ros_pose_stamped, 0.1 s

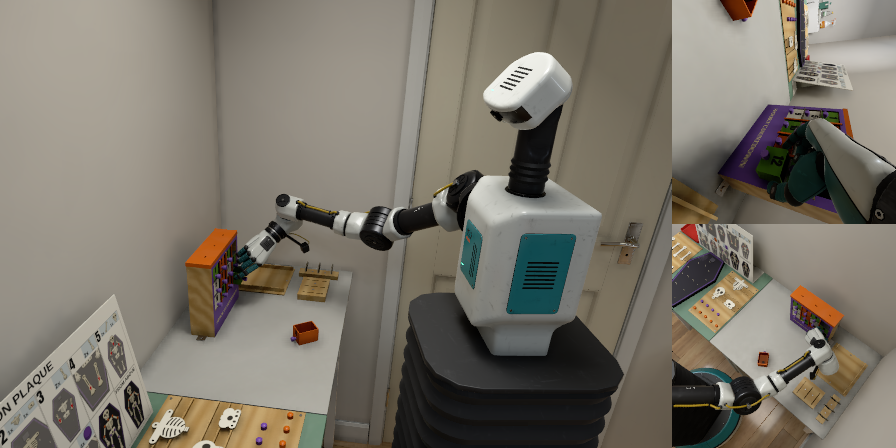R 570 -520 113, 71 -11 -69, 15 99 0, 34, tips 15 13 124, 15 80 125, 6 44 71, -10 41 61, -22 39 57. Base. Camera 391 795 831, -7 -92 -39, -100 5 5
pose: {position: {x: 0.5696, y: -0.5201, z: 0.1132}, orientation: {x: 0.068, y: 0.918, z: -0.029, w: 0.390}}
gripper: {position: 0.0340}
thumb: {thumb_x: 0.0146, thumb_y: 0.0129, thumb_z: 0.1243}
index: {index_x: 0.0149, index_y: 0.0800, index_z: 0.1252}
middle: {middle_x: 0.0064, middle_y: 0.0438, middle_z: 0.0714}
ring: {ring_x: -0.0099, ring_y: 0.0410, ring_z: 0.0611}
little: {little_x: -0.0215, little_y: 0.0394, little_z: 0.0570}
base: {forward: 0.0000, left: 0.0000, turn_left: 0.000}

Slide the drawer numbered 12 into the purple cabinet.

pose: {position: {x: 0.5507, y: -0.5123, z: 0.1056}, orientation: {x: 0.064, y: 0.921, z: -0.025, w: 0.384}}
thumb: {thumb_x: 0.0149, thumb_y: 0.0130, thumb_z: 0.1243}
index: {index_x: 0.0149, index_y: 0.0798, index_z: 0.1252}
middle: {middle_x: 0.0064, middle_y: 0.0430, middle_z: 0.0739}
ring: {ring_x: -0.0099, ring_y: 0.0400, ring_z: 0.0661}
little: {little_x: -0.0215, little_y: 0.0394, little_z: 0.0590}
base: {forward: -0.0001, left: 0.0000, turn_left: 0.000}
